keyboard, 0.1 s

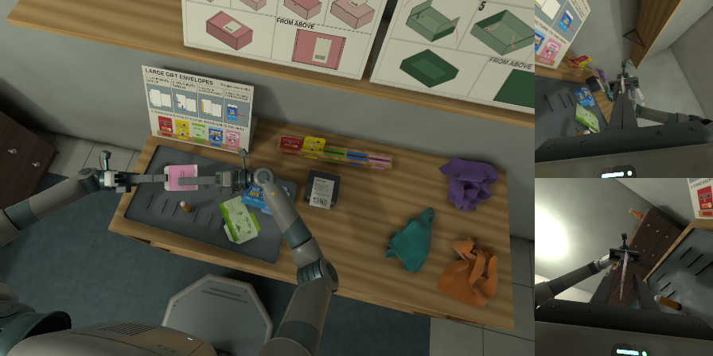R -258 903 330, -99 11 -1, 10 94 32, 42. L -327 905 343, 99 -11 0, -10 -94 -32, 0. Base. Camera 1131, 1 93 36, 100 -1 0

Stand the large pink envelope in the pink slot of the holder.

R> a5 f1 s2
